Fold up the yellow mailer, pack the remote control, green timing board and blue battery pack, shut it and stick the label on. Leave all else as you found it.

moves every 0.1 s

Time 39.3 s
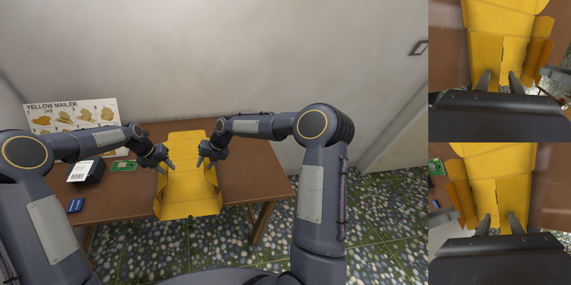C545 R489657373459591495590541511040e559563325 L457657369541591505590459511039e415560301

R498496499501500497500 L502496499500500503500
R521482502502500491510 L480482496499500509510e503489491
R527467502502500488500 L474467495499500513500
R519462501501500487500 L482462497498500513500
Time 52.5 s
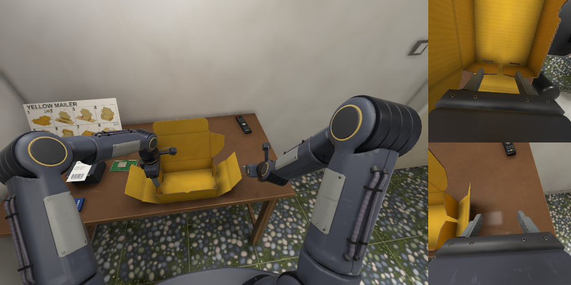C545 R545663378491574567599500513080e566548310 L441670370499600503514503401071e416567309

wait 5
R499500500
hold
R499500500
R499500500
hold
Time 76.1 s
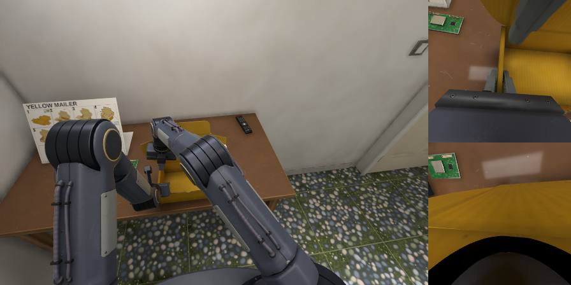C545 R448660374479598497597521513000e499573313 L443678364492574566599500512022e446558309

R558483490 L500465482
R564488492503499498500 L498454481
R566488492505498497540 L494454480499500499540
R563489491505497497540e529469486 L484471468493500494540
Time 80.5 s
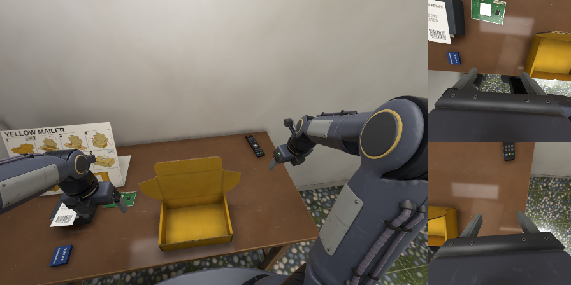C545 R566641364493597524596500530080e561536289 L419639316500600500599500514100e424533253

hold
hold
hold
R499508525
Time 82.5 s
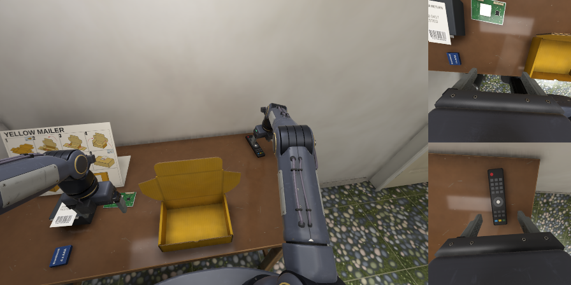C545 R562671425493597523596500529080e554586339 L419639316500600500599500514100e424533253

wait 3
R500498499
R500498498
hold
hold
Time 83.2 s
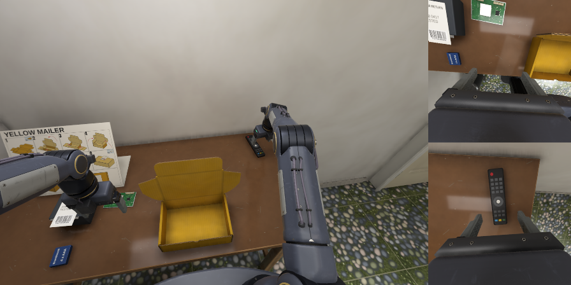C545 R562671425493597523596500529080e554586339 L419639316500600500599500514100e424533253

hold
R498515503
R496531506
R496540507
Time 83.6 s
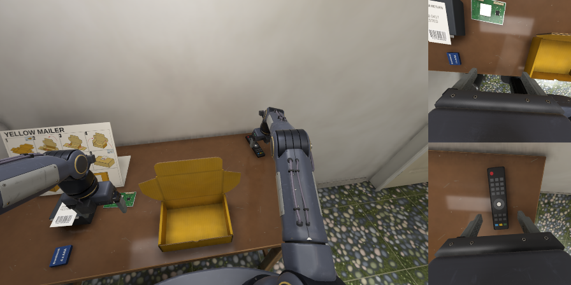C545 R561679427493597523596500529080e554591340 L419639316500600500599500514100e424533253

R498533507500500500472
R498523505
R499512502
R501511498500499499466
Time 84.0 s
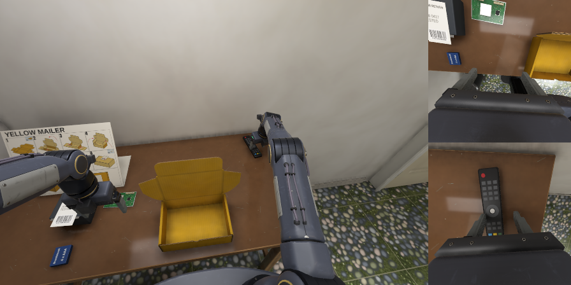C545 R560685430492597524596501529054e555601343 L419639316500600500599500514100e425533253

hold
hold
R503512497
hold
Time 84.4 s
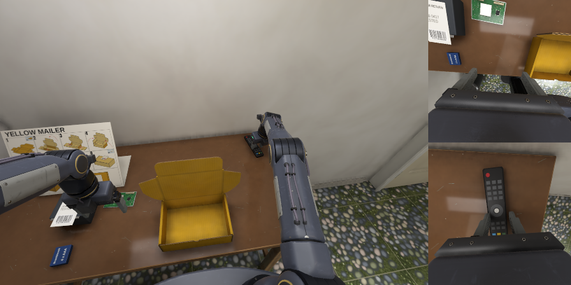C545 R560685430491597524595501530042e555601343 L419639316500600500599500514100e425533254

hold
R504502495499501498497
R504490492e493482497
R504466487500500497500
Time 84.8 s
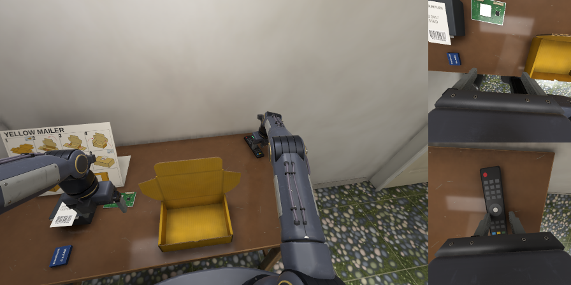C545 R561683427493597523596501529039e554599342 L419639316500600500599500514100e424533253

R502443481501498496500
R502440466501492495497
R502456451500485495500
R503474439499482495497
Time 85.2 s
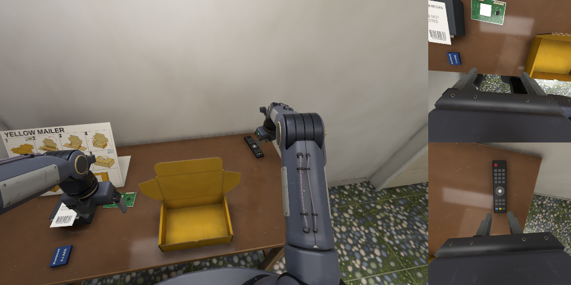C545 R562662413496597523590494542033e552572332 L419639316500600500599500514100e425533253

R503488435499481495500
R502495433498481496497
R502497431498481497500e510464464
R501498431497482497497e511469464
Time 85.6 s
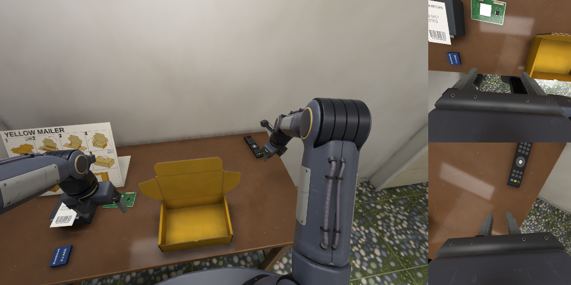C545 R563660386495598521576490564027e556553317 L419639316500600500599500514100e424533253

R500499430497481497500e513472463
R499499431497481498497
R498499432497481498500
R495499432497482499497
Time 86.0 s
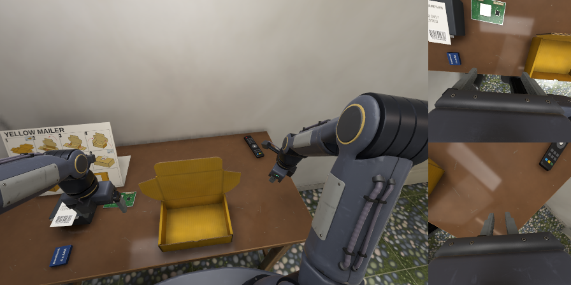C545 R562659359494598516556490582021e562542301 L419639316500600500599500514100e424533253

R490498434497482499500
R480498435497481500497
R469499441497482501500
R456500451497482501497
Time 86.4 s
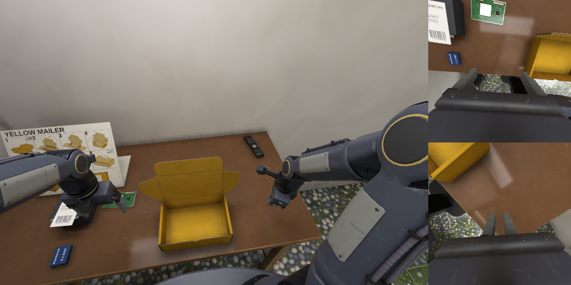C545 R552659334490599511534493594015e566536287 L419639316500600500599500514100e424533253

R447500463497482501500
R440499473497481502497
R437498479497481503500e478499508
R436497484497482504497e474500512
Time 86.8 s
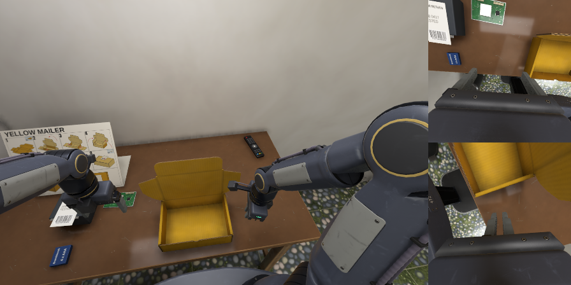C545 R528659323485599504507497600008e560534286 L419639316500600500599500514100e424533253

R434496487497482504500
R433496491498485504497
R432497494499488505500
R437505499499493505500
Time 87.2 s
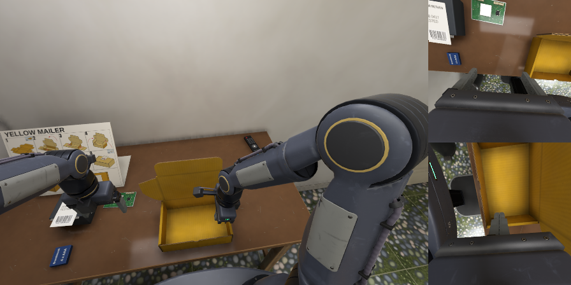C545 R501658320480598498487499599000e548536291 L419639316500600500599500514100e425533253

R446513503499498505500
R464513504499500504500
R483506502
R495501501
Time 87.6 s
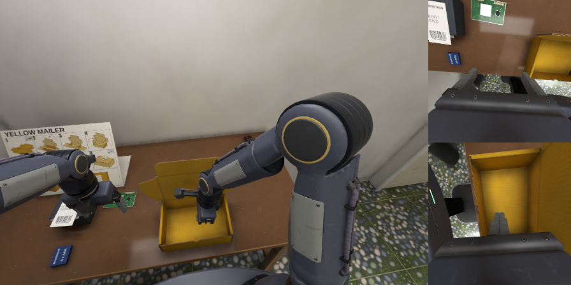C545 R489662321477597497486500599000e538540298 L419639316500600500599500514100e425533253

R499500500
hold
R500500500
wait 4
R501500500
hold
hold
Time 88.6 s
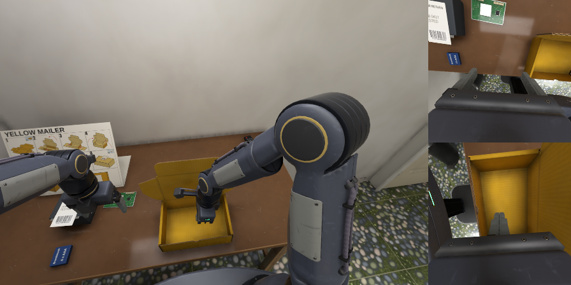C545 R488662321476597497487500599000e538540299 L419639316500600500599500514100e425533253

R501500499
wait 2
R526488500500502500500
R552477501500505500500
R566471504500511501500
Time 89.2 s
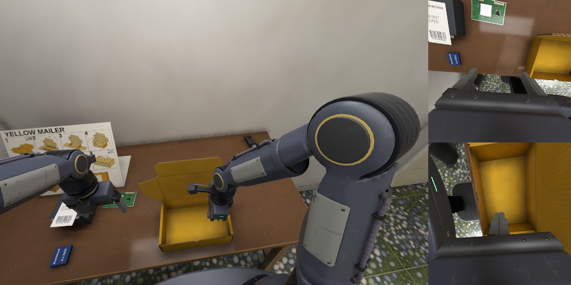C545 R501657322476597498492500600000e548537294 L419639316500600500599500514100e425533253

R563474507500517500540
R560477515500521500540
R557480522500522500540
R554485534500523499540
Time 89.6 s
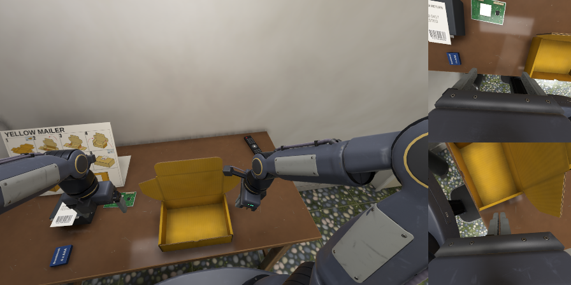C545 R525648329475597505520500598011e565534281 L419639316500600500599500514100e425533254

R548490544500522499540e504501501
R542496552500522499540
R536500556500522500540
R532504558500522500533
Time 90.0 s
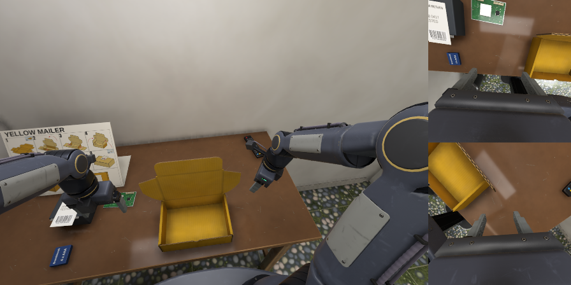C545 R541647350478597511549501587069e565535286 L419639316500600500599500514100e425533253

R529506560500522500500
R525509560501522499500
R522511561501522499500
R520513562501522500500
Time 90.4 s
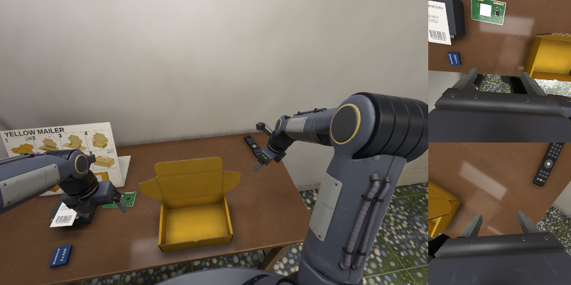C545 R552651375483597517573500568080e560542302 L419639316500600500599500514100e424533253

R518513563501522500500
R515513563501522500500e481534544
R513513563501522500500
R511515563501521500500
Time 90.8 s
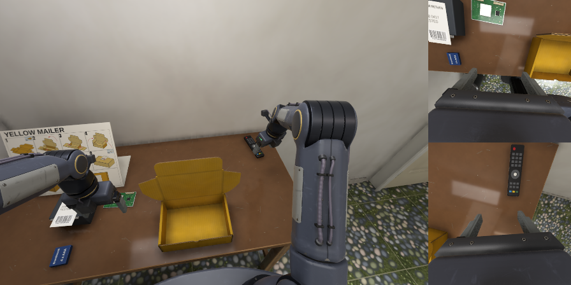C545 R558656401489597521591501543080e554556320 L419639316500600500599500514100e425533253

R509519561501519500500
R505529554501512500500
R503535542
R501528526
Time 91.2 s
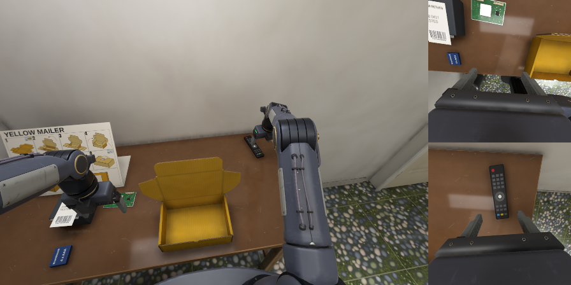C545 R561669421493597523596500529080e552578335 L419639316500600500599500514100e424533252

R500513512
R499504504
R499501501
R499500500500500500500
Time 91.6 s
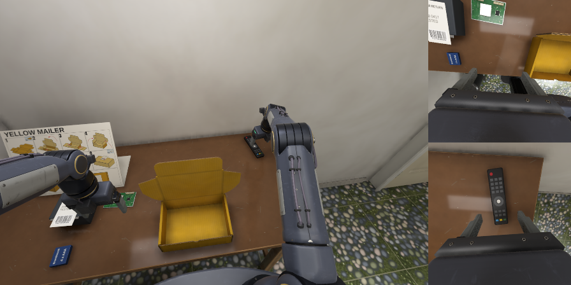C545 R560671423493597523596500529080e552584338 L419639316500600500599500514100e424533252

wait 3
R500499499
hold
hold
R499499499
hold
hold
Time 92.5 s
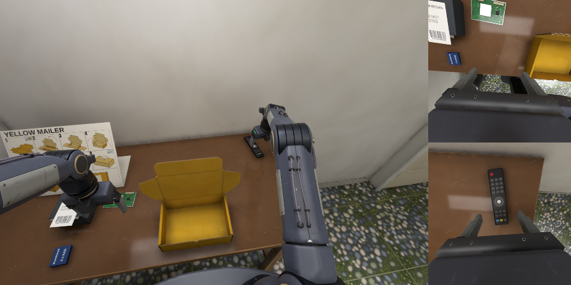C545 R560671424493597523596500529080e552584338 L419639316500600500599500514100e424533253

hold
R499515504500498500500
R497531509500496500500
R497539510
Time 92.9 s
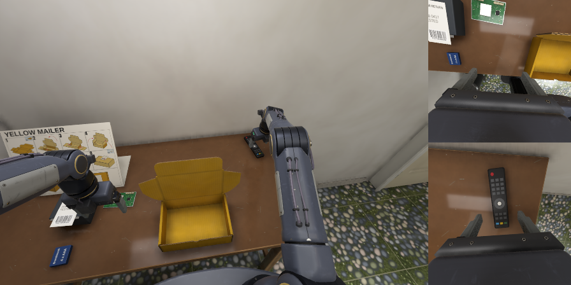C545 R559677425492597522595500532080e553590340 L419639316500600500599500514100e424533253

R497533509
R498522505
R499512502
R500504500
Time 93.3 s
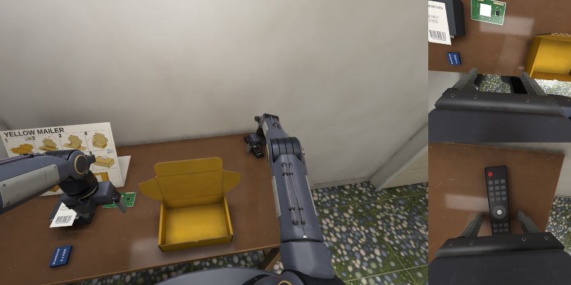C545 R559687428492597523594500533080e553601342 L419639316500600500599500514100e424533252

hold
hold
R500499499500500500496
hold
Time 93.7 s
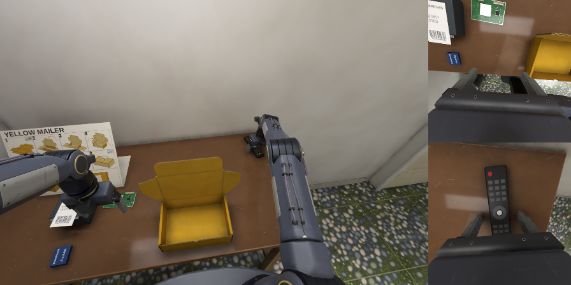C545 R558688428492597523595500533080e553602342 L419639316500600500599500514100e424533253

hold
hold
R500498499501500500496
hold
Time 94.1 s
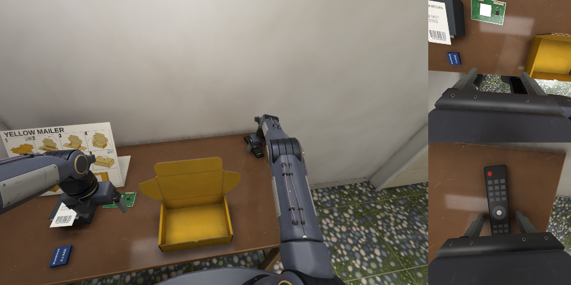C545 R559688428492597523595500533072e553602342 L419639316500600500599500514100e424533252

R500499499500500500496
hold
R501500499500500500496
R500498499
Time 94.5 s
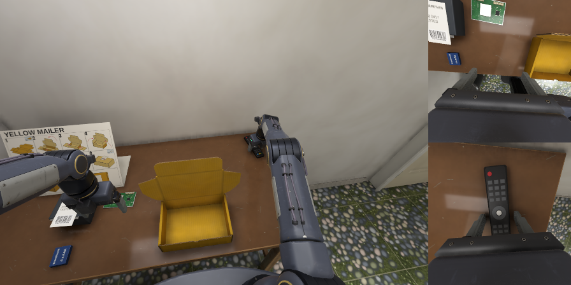C545 R559688428492597523594500533064e553602342 L419639316500600500599500514100e424533252

R500498499500500500496
hold
R500500498500500500496
hold
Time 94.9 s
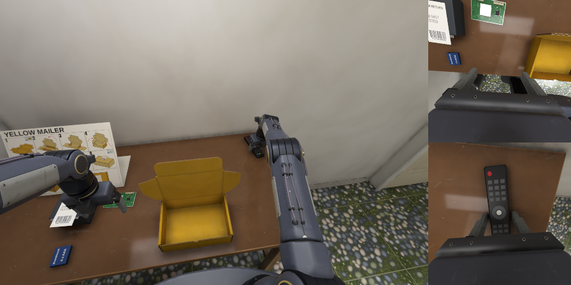C545 R559688428492597523595500533056e553602342 L419639316500600500599500514100e424533252

R500499499500500500496
R500499499
R500499499500500500496
hold
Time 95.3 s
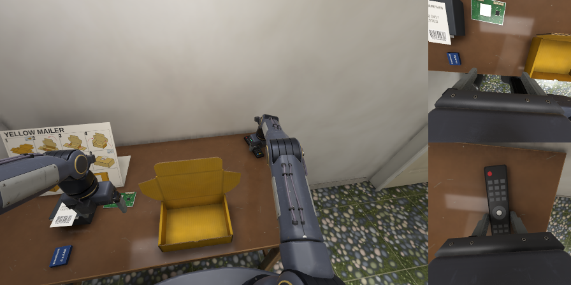C545 R559688428492597523595500533048e553602342 L419639316500600500599500514100e424533253

R500499499501500500496
hold
R500499499500500500496
hold
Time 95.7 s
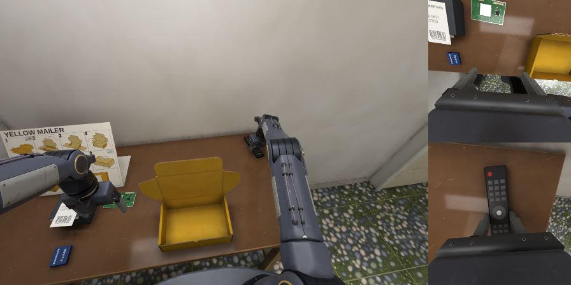C545 R558688428492597523594500533044e553601342 L419639316500600500599500514100e424533253

hold
hold
R501490496
R502478493
R502456489500499498500
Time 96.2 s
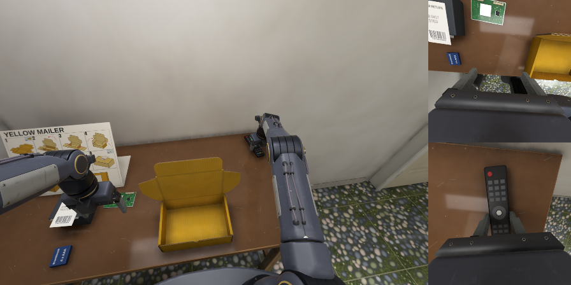C545 R559684427492597523595500533044e553597342 L419639316500600500599500514100e424533252

R502443482500497496500
R503443468501491495500e492435476
R506456452500486495500e497434469
R508474440499483496500e504440465
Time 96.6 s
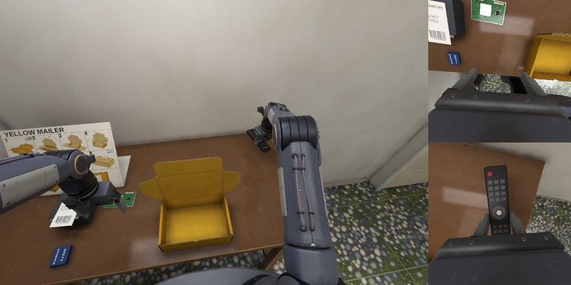C545 R560664416495597523590494543044e551572332 L419639316500600500599500514100e424533252

R508486435498482496500
R507495431498481496500
R504497432498481496500
R503498432498482497500
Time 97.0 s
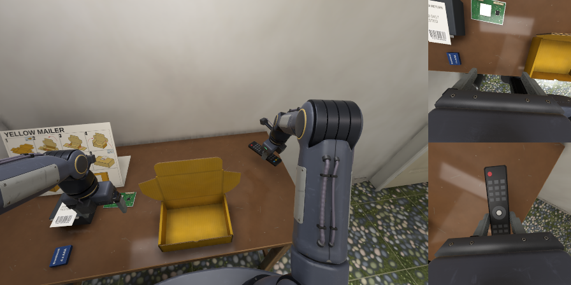C545 R563660389495598520576491564044e556553317 L419639316500600500599500514100e424533253

R502498431498481498500
R501499432498482498500
R499499432497482498500
R494498432497482499500
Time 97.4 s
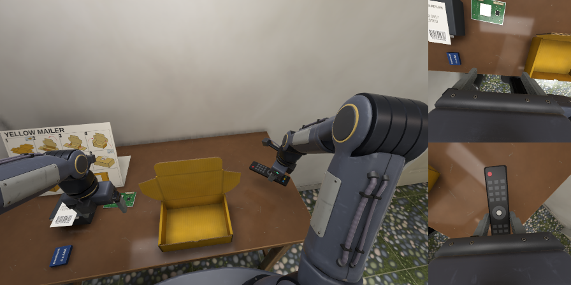C545 R563660362493598516557490582044e563542302 L419639316500600500599500514100e424533253

R488498433497482500500e509483463
R477498437497482500500
R467497444497482500500
R456497453497482501500
